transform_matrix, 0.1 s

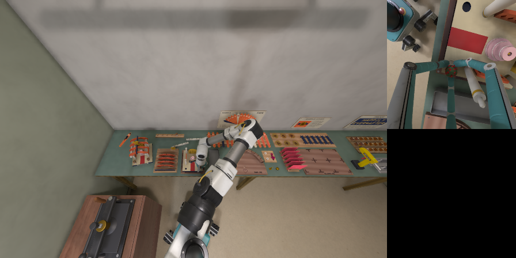R 177 -444 43, 1 4 -100, 25 -97 -4, 12, tips 0 -12 198, 10 6 197, -12 6 197. Base. Head -59 53. Camera 16 -75 1150, 31 -51 -80, -86 -51 0
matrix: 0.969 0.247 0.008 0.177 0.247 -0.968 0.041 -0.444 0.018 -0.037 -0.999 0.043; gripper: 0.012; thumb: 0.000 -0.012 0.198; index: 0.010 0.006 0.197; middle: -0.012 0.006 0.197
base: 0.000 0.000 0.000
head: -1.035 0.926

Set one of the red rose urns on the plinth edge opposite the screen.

matrix: 0.969 0.247 0.008 0.178 0.247 -0.968 0.040 -0.443 0.018 -0.037 -0.999 0.040; gripper: 0.000; thumb: -0.001 -0.008 0.197; index: 0.004 0.005 0.196; middle: -0.004 0.003 0.194
head: -1.033 0.925
